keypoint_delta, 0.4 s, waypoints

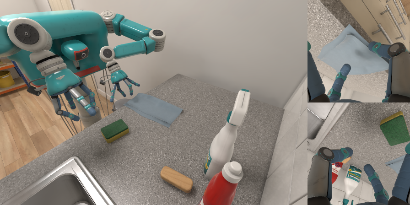R -208 269 311, 36 91 -21, 65 -8 75, 31, tips 0 -22 123, 96 0 108, 0 22 123, -96 0 109. L -144 412 621, 40 86 -31, -70 51 51, 46, tips 0 30 123, 96 0 108, 0 -29 123, -93 0 111. Camera 454, -1 60 80, 100 2 0

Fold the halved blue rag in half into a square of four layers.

R500500500503501503497501497t500499500m500500500r500500500 L515534490502501499507494495t500500500i500500500m500500500r498500498
